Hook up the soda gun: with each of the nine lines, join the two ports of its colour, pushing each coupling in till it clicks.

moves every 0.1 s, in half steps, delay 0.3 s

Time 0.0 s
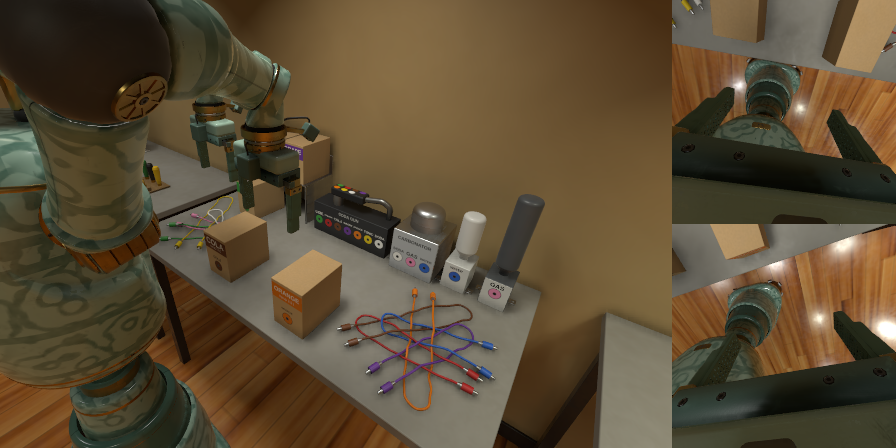C531 R469575376499600501575501434110e456505306 L428579435500600501575500434110e369520476

hold
R502498499
R512492500504498500500
R531482501512494500500
R554474496519490500500e511536463 L499498498
R574468491525488499500e513548455
R591468481530484499500e522566450
R605474470531478498500e530582449
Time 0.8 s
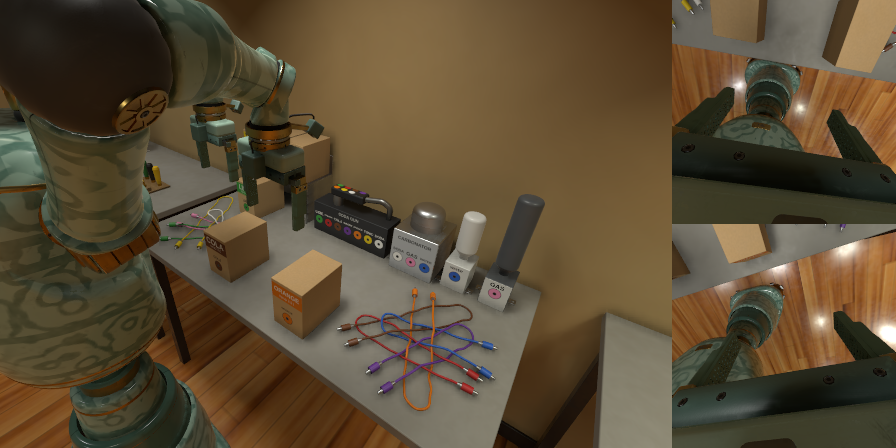C531 R472574376499600505577504436110e457507303 L428579436500600500575500434110e369520476

R618490460533472497500e538598454
R625514456532468495500e546610468
R622540458529464494500e553616487
R616566468525456492500e558618508
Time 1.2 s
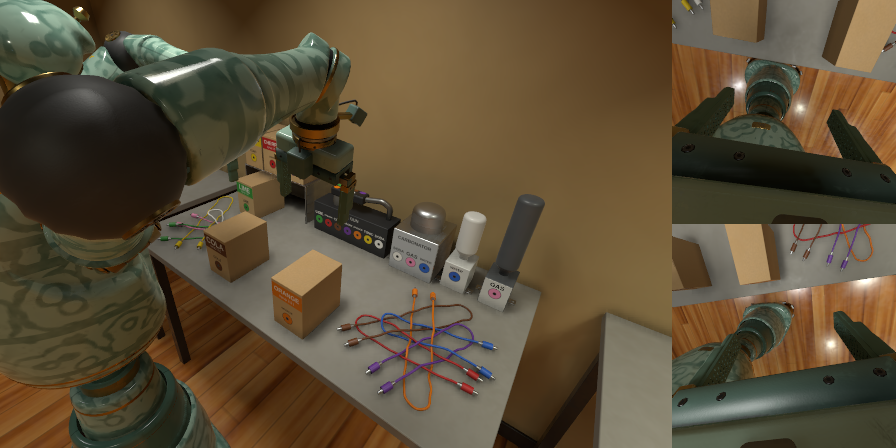C531 R491567372498596526584516448110e462521292 L428579435501600500575500434110e369519476

R606588486522450489500e566614533
R588602511514444489500e569600557
R571606534511438487500e569582578
R557600550505434485500e564560592
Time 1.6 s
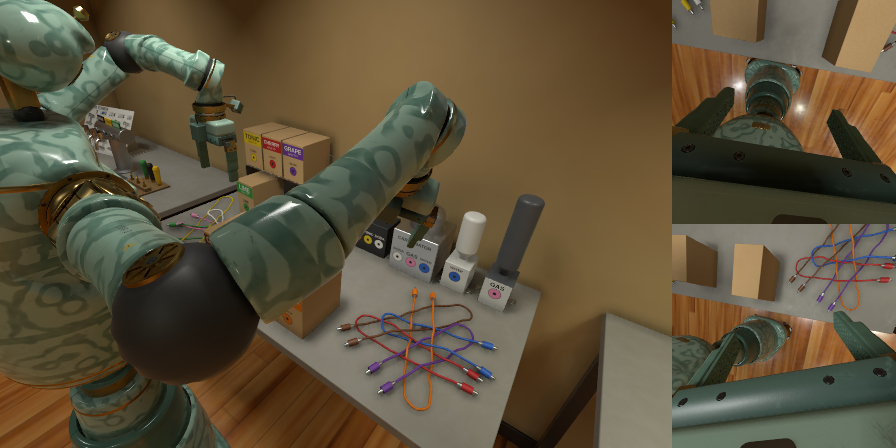C531 R518574363490588547595522479110e473546289 L428579435501600500575500434110e369519476

R545582560500434481500e555536600
R537558562498434478500e548516604
R529540557495438480500e538502603
R522522550492444479500e525494590
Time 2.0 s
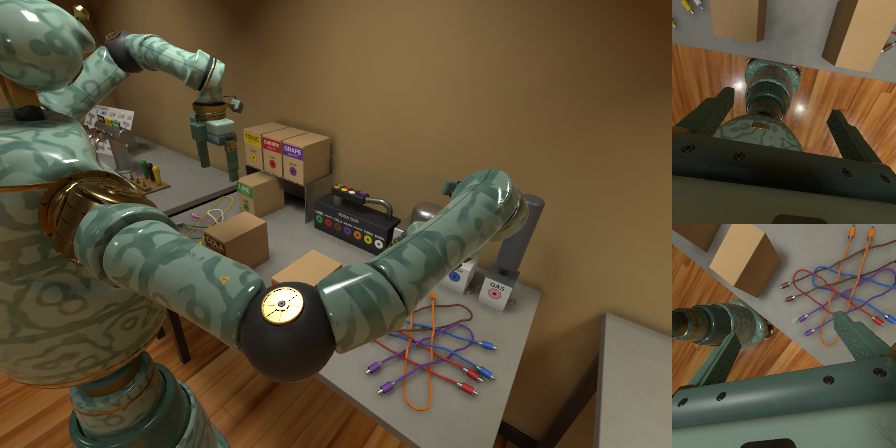C531 R534597369475584547596514525110e488565305 L429579435501600501575500434110e369519476

R519506540491450480500e516484579
R517496529493458483500e511478566
R514492520495470487500e507480547
R507492512495482491500
